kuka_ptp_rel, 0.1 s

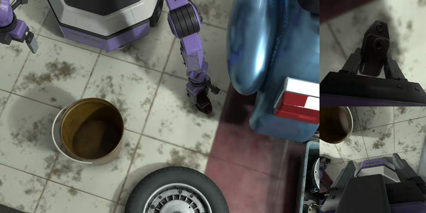R joints 125 18 69 80 89 108 -159, 521 -49 530, 0 0 -100, 0 -100 0, 94. L joints 94 36 -14 92 -34 14 -130, 320 537 34, 12 19 -97, 85 -53 0, 55. Torso joints 161. Camera 966 535 1693, -31 -8 -95, -31 95 2

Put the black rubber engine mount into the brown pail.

L: PTP_REL {A1 4.76, A2 -1.24, A3 -2.52, A4 3.79, A5 -0.72, A6 -0.26, A7 -0.24}
L: GRIP(47.5)
